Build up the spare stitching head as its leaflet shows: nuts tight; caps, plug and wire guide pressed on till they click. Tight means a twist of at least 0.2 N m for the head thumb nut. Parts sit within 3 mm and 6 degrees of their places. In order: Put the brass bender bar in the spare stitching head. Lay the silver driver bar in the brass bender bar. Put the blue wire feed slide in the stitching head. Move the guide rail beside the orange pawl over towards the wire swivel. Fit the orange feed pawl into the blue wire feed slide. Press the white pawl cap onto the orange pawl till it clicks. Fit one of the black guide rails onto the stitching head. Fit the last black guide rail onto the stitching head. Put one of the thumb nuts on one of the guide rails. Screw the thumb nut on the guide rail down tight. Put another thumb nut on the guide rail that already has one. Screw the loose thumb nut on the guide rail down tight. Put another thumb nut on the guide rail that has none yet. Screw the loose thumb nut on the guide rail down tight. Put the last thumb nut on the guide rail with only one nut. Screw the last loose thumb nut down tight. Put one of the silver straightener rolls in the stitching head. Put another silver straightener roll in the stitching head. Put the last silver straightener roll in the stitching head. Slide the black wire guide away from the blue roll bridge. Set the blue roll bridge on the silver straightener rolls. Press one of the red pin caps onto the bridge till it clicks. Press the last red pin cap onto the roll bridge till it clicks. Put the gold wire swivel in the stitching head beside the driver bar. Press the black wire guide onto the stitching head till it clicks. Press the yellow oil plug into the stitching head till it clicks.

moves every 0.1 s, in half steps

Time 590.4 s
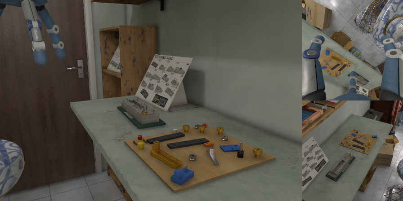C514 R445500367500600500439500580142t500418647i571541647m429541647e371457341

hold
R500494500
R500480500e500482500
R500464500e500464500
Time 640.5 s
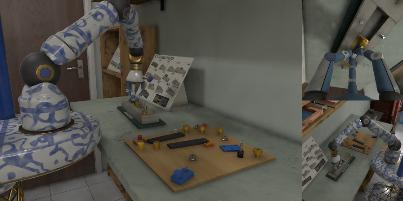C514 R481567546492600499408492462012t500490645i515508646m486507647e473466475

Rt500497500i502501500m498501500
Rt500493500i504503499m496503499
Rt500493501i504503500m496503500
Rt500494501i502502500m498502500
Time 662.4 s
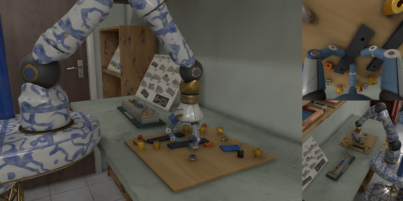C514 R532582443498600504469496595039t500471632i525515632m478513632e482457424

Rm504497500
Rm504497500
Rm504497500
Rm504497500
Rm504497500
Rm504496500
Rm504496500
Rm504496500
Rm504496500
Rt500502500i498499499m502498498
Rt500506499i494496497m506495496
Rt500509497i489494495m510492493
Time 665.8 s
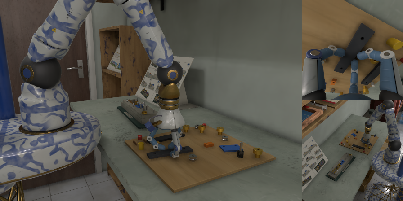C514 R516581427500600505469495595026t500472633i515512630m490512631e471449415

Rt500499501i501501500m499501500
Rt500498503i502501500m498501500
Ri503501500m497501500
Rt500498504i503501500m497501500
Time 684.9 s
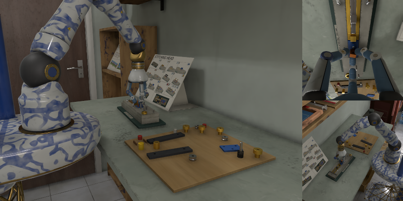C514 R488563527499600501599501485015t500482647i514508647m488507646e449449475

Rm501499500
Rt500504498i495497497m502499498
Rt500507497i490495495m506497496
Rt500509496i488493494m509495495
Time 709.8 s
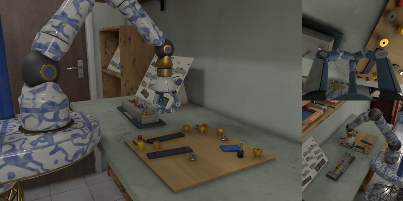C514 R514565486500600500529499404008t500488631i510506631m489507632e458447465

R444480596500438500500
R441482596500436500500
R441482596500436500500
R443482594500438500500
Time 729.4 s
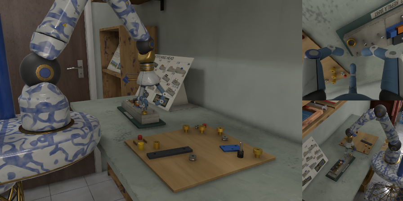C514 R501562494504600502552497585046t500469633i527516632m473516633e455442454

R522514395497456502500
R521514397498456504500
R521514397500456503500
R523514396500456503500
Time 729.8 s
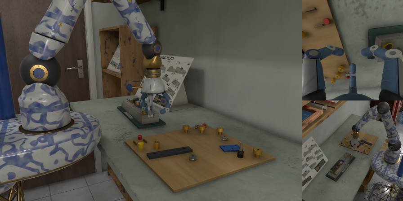C514 R506565472502600503522497597046t500469633i527516632m473516633e458440443

R522512395500458503500e519504441
R521514397500460503500
R521514397501462502500
R521514397501464502500
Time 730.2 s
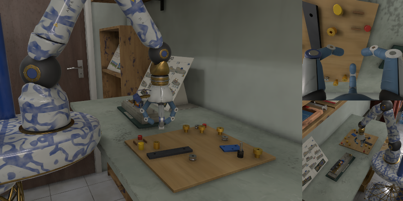C514 R510568450499600504492496600046t500469633i527516632m473516633e462442430

R521514397498466501500
R518516407500472500500
R515518422500478500500
R512518446500486500500
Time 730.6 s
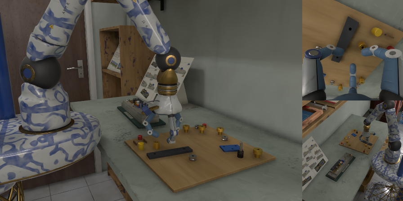C514 R514572430498600505471494596046t500469633i527516632m473516633e465444419

R507518470500492500500
R502516486
R499510496
R500506500
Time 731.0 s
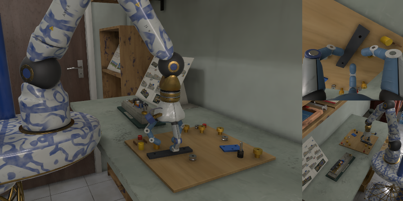C514 R515575426497600505468494595046t500469633i527516632m473516633e468447416

hold
hold
hold
R502502503
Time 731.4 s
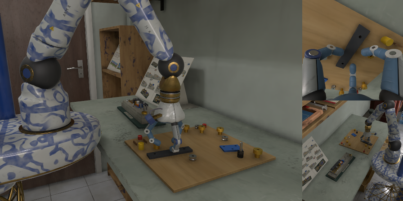C514 R515576426497600505468494595046t500469633i527516632m473516633e468447416

R505506504497500500500
R505508504
R505508504
R502514503
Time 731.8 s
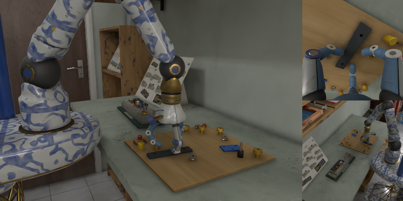C514 R516577427498600504468495595046t500469633i527516632m473516633e470448417

R501518502
R500516500500502500500
R500512500
R500508500
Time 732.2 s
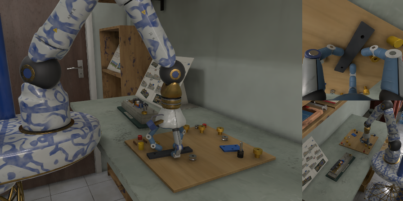C514 R516581427498600504469495595046t500469633i527516632m473516633e472450417

R500506500
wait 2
Rt500501500i498499500m502498500
Rt500504500i496498500m504497500
Rm504497500
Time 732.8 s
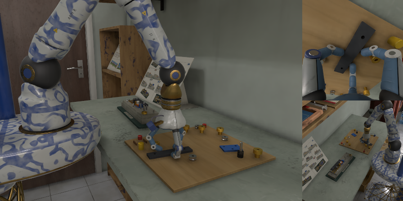C514 R516581427498600504469496595043t500470632i525515632m475515633e473450417

Rt500498501i496498500m504497500
Ri496497501m504497500
Ri496497500m505497499
Ri496497500m505497500
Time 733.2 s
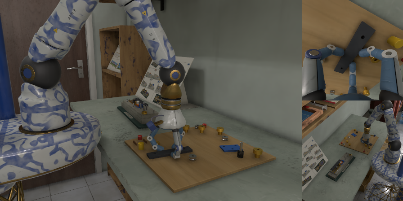C514 R516581427498600504469496595037t500469632i521512633m479513633e473450417

Ri500500499m505497500
Ri501500500m504497500
Rm505496500
Rm505496499
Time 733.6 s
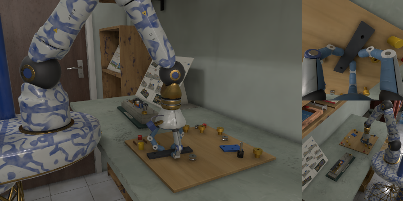C514 R516581427498600504469496595034t500468633i521512633m483511634e473450417

Rm505496499
Rt500501500i498499499m502498498
Rt500505499i493496496m506495495
Rt500509497i489494493m509493492
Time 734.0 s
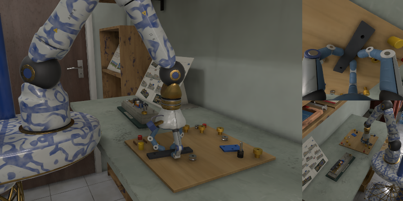C514 R516581427498600504469496595029t500469632i517510631m487510632e473450417

Rt500509497i489494494m510492492
Rt500510496i493495497m508492494
Ri497494498m505491495
Rt500509496i499494499m504491496
Ri500494499m503490496
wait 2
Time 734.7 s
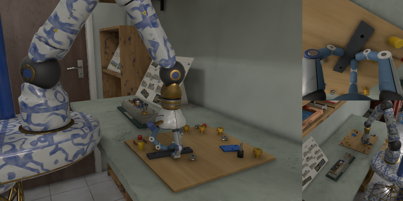C514 R516581427498600504469496595023t500469632i511510629m491509630e473450417

R500494500
R500482500t500510495i501493499m502490496
R498462501500496500500t500509496i496495496m506493494
R498444507499490498500
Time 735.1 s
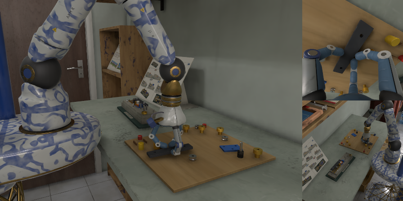C514 R516577427498600504468495595023t500469633i512509630m492509631e470448417

R491428522499482498500
R485422543498476501500
R475438568498470501500m503492495
R469462585498464501500
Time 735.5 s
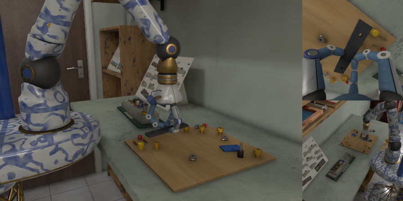C514 R513563436498600503452497588022t500469633i511509629m494509630e459441422

R466480595500460500500
R464492599500460500500
R464498599500458500500
R465498601500456503500
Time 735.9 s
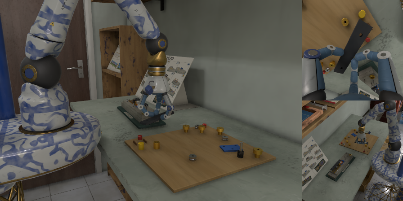C514 R506560457498600501429498570022t500469633i511509629m494509630e456439429

R465498601500454503500t500510495i498495497m502491496
R464498599500454500500
R464496599500454500500
R465496601501454502500
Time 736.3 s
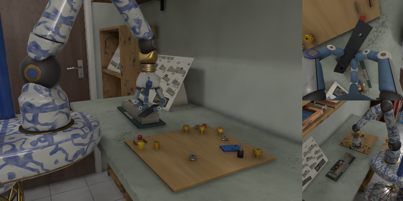C514 R498560478497600499409497542021t500469633i510509629m494509630e459440436

R466498599501454502500
R464498599500454500500
R464496599500456500500
R465496601501458502500
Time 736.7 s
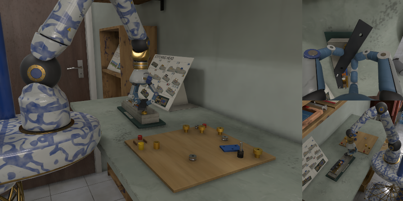C514 R490560499497600497400497509021t500469633i510509629m494509630e464444445

R465496601501458502500
R464496599501460502500i498494497m501490496
R464496599501464502500
R465498598501466502500
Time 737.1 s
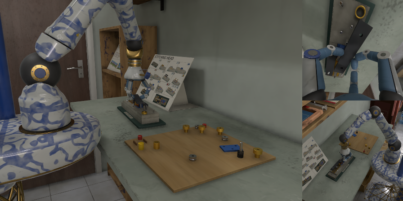C514 R482560520496600496402495480021t500469633i510509629m493509630e468451457

R468500588501472502500
R473504575500478500500
R481508551502486499500
R488512531503492500500
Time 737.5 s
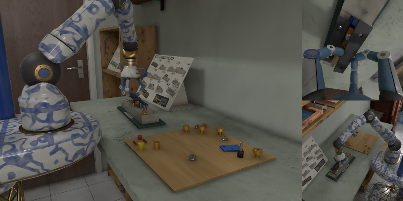C514 R476561536496600495407494463021t500469633i510509629m493509630e470458468

R494512512
R500510503
hold
hold
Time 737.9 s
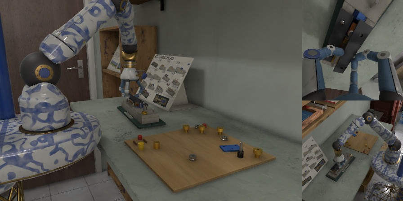C514 R476563538495600495408494462021t500469633i510509629m493509630e471460470

hold
R499498498501502502500i500494497m500490496
R495500496501504504500
R494500495502504506500
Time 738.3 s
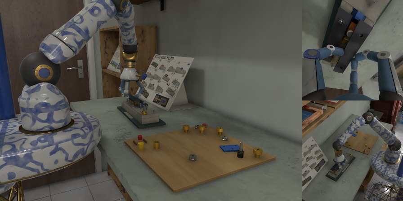C514 R475564538493600496407492464021t500468633i510509629m493509630e471460470

R494500495502502506500
R495500496502502506500
R493502498502504506500
R496504498
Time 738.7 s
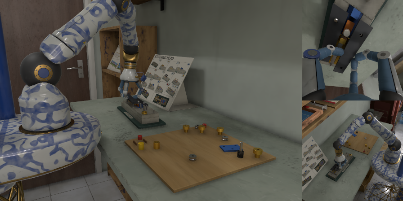C514 R474564537489599498407489466021t500468633i510509629m493509630e473460468

R499504498501500502500
R500506500
R500508500
R500506500i500494498m499490497
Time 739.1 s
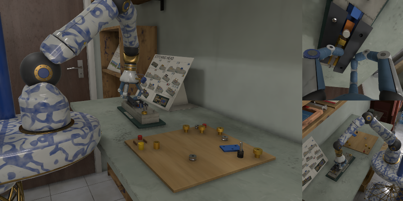C514 R474566537488599498407488465021t500468633i510509629m493509630e473461468

hold
hold
Rt500510496i498497498m504493495
hold
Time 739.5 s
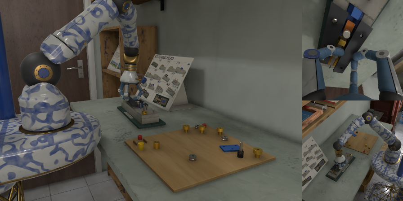C514 R474566537488599498407489465019t500469632i510504627m493510631e474461469

R499498498497500500500
R500500500496500498500
R500504500492500496500t500510496i498499500m505490494
R498504501491500494500
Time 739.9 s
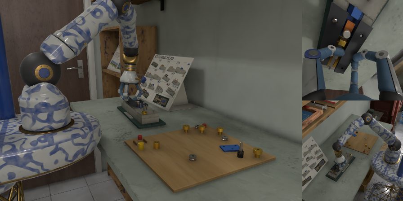C514 R474567537490599494407489466018t500470633i508505627m493511631e473462470

R498502501493500498500
hold
hold
R499504498
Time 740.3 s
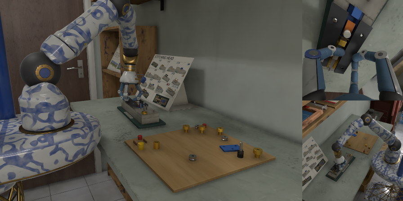C514 R474567537491599492407489466017t500470633i507504627m493511631e472463472

R500512500t500509497m505491494
R500512500t500507498i504503502m500494496
R500508500t500505498i511506504m492499499
Rt500498501i519511506m481504502
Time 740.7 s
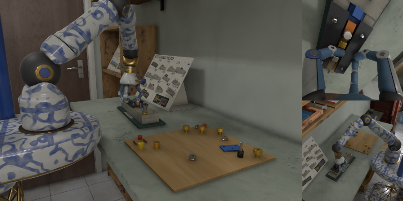C514 R474569537491599492407489466023t500471633i513507629m491512630e473464473

Rt500497501m480505502
Rm482506502
R499504498t500497501m492503500
Ri502501500m498500500
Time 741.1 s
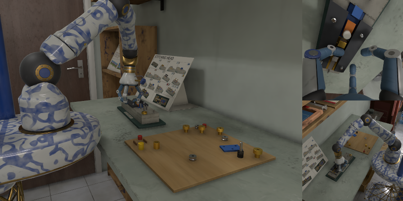C514 R474569537492599492407490466046t500469633i526515633m472517633e473463473

hold
Rt500498501
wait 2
R502486499
R502466499
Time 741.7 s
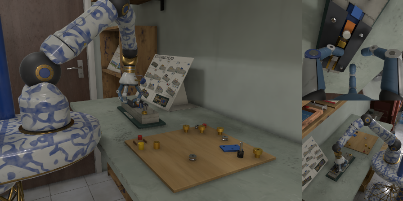C514 R474568537492599492407489466047t500468633i526515633m473516633e472463472

R501458502t500501500
R500466500
R500480500
hold
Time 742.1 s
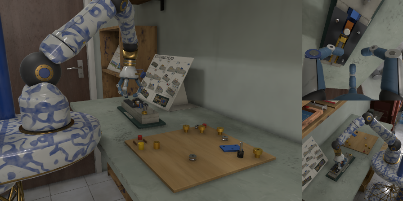C514 R474561537491599492407489466046t500468633i527515633m473516633e471460470

hold
hold
Rt500498502i502501502m499501502
Rt500488509i511507510m489506510
Rt500471514i527516515m473515515
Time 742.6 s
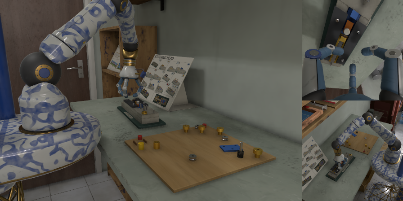C514 R474561537491599492407489466052t500466636i529517636m470517636e471460470

Rt500460512i536521512m464521512
Rt500466506i533519505m468519505
Rt500477500i521512499m480512499
Rt500488498
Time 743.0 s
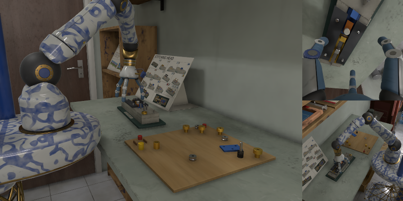C514 R474561537491599492407489466139t500424648i568539648m432539647e471460470

hold
hold
R500488500t500510500i496497500m505497500
R503478498t500513500i491494500m510494500
